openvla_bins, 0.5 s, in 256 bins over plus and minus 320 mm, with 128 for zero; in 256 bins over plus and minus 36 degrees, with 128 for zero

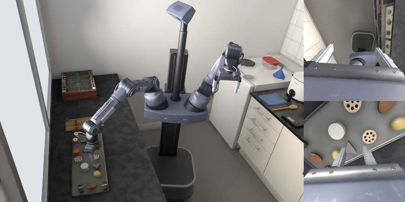R -347 331 1577, -5 83 56, 22 -54 81, 44. L 399 -60 1438, -5 83 56, -100 -5 -1, 110. Base. Camera 1248, 5 -83 -56

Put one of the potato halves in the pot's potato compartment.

137 147 107 128 136 134 101 128 128 128 128 128 128 255 128 128 128
